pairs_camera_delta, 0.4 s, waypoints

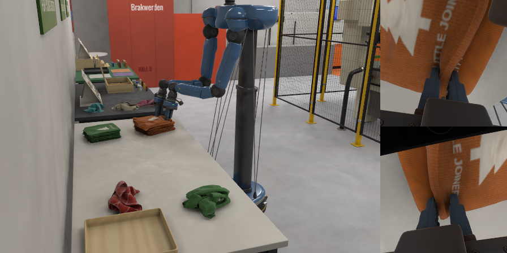R -231 -84 2569, -19 97 14, -72 -5 -69, 20. L -155 -51 2466, -19 97 13, 72 5 69, 15. Base. Camera 800, 0 -95 -31

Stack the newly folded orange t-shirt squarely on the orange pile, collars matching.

R: position x=-5 y=+1 z=-4 rotation rx=-0.1 ry=-0.2 rz=+0.0 grip=-14 | L: position x=-4 y=+1 z=-4 rotation rx=+0.2 ry=+0.2 rz=-0.4 grip=-10 | base forward=+0 left=+0 turn_left=+0.0
